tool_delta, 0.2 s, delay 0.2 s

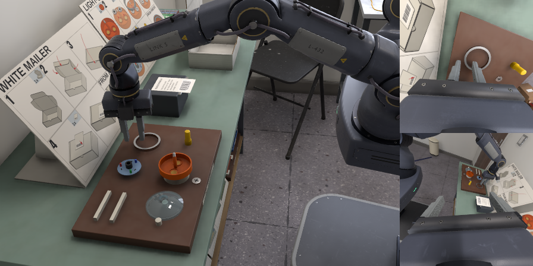R 149 352 1141, -34 43 -83, -90 -40 16, 110. L -196 612 805, 0 100 0, 100 0 1, 27. Base. Camera 670, -3 61 80, 100 5 0

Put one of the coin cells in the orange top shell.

R500500500500500500500 L495505500500500472500 B500500500
